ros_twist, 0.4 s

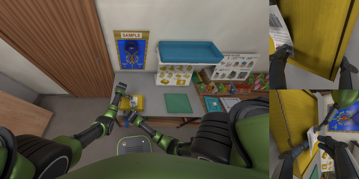R 459 -27 890, 89 -11 -44, 44 -5 90, 20, tips 0 -20 146, 12 17 146, -12 17 147. L 552 46 842, -5 -35 -94, 15 92 -35, 126, tips 0 75 146, 12 -76 146, -12 -76 146. Base. Head -6 57. Camera 99 -7 1725, 54 -5 -84, -10 -99 0

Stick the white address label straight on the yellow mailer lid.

right_twist: {linear: {x: -0.014, y: 0.001, z: 0.003}, angular: {x: 0.00, y: 0.02, z: -0.01}}
right_gripper: {position: 0.018}
right_thumb: {thumb_x: 0.000, thumb_y: 0.006, thumb_z: -0.003}
right_index: {index_x: 0.000, index_y: 0.000, index_z: 0.000}
right_middle: {middle_x: 0.000, middle_y: 0.000, middle_z: 0.000}
left_twist: {linear: {x: 0.000, y: -0.001, z: 0.000}, angular: {x: 0.00, y: 0.00, z: 0.00}}
left_gripper: {position: 0.119}
left_thumb: {thumb_x: 0.000, thumb_y: 0.000, thumb_z: 0.000}
left_index: {index_x: 0.000, index_y: 0.005, index_z: 0.001}
left_middle: {middle_x: 0.000, middle_y: 0.003, middle_z: 0.001}
cmd_vel: {linear: {x: 0.000, y: 0.000}, angular: {z: 0.000}}
head: {pan: 0.00, tilt: 0.00}
